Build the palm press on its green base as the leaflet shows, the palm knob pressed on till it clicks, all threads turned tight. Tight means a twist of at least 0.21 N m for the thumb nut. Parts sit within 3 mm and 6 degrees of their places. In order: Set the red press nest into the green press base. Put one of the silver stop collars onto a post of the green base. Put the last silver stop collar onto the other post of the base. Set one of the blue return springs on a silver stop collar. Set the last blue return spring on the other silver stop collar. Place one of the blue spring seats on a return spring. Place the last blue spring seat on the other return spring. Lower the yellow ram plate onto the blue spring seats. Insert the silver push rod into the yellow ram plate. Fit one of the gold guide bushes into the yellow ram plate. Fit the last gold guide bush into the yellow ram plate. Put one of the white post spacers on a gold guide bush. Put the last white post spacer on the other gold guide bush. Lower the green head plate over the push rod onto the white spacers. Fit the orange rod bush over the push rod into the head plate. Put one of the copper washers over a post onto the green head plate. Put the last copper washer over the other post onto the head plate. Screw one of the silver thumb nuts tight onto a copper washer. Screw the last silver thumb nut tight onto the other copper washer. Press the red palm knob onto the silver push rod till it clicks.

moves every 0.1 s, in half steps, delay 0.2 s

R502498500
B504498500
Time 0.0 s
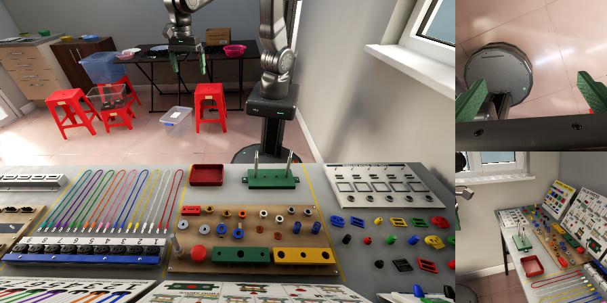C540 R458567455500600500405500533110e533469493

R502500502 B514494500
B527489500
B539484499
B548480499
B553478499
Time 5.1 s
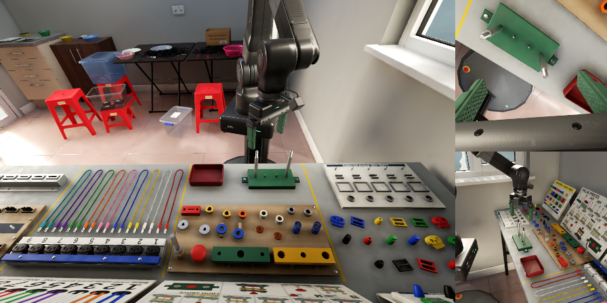C540 R522592373500600500422500438110e528470441

R416532455498468500460
R419536457498468500460
R419536457500468500460
R419538457500468502500
R419540457498468502460
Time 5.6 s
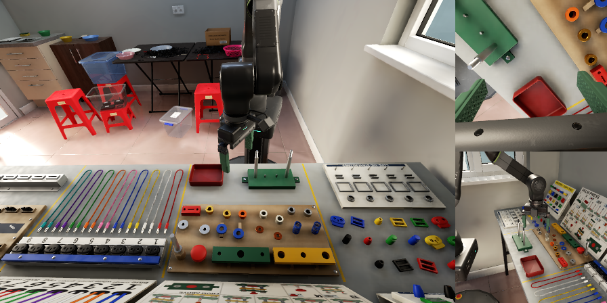C540 R500601360501600500444501417102e520476425

R421542458498468500466
R423544460498470500500
R423546460498470500500
R426550461498468502500
R433552464498470502500
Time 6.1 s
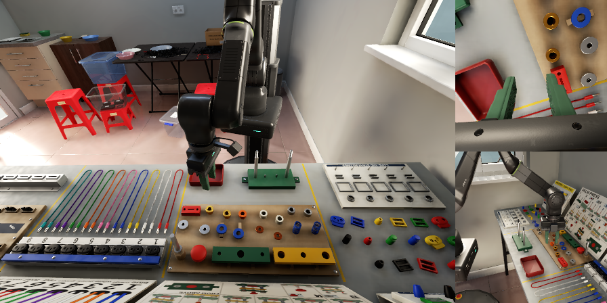C540 R478613348501600500470501404036e509487409

R444552469500472500500
R463544482500480500500
R479534490498486500500
R493516497
hold
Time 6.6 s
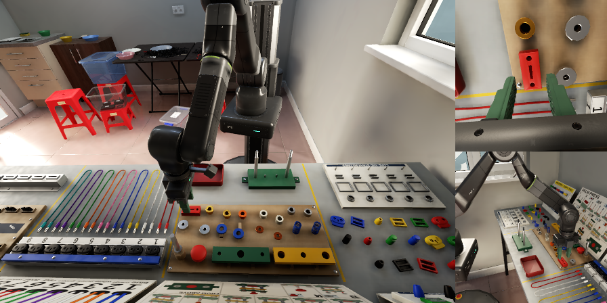C540 R463626340501600501494501400036e498501396

R502498502
hold
hold
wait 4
R503510505
R504520507
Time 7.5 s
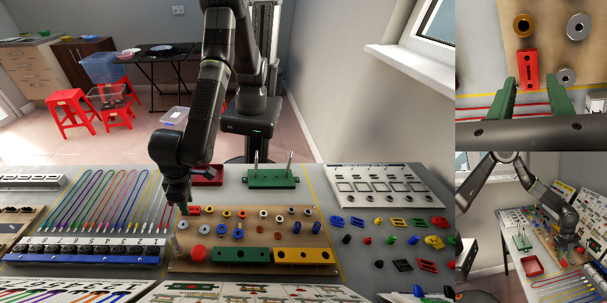C540 R463628340500600500496500400036e497502395

R503524505
R501522504
R500514502
hold
hold
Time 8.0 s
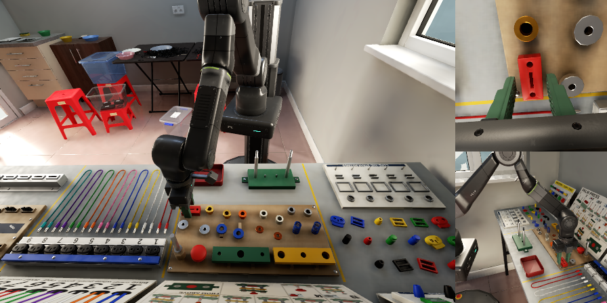C540 R463633341500600500496500400036e497505393

R500498502500498500464
hold
hold
hold
hold
hold
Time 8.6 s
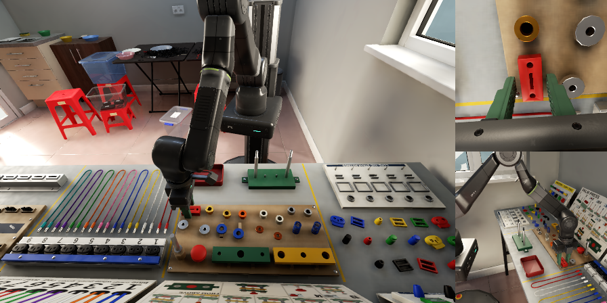C540 R463633341500600500497500400028e497505393

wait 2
R506464501
R518430500
R549428499
R580448499
R600466500
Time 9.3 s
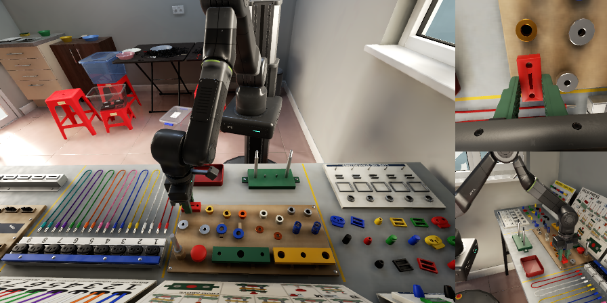C540 R465626340500600500497500400025e499501396

R606478507
R606486515500502500500
R604488524
R603492532
R601494539
